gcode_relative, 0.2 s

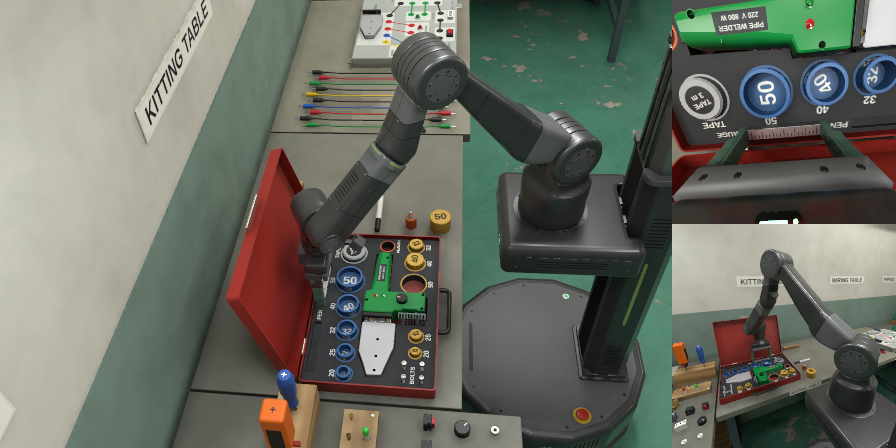R 559 213 37, 0 0 -100, 1 100 0, 99. Base. Camera 313 1118 1191, 15 -68 -72, -99 -13 -9

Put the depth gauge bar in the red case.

G91 G1 X-0.1 Y-0.3 Z-0.2 A0.0 B0.0 C0.0 S109.1
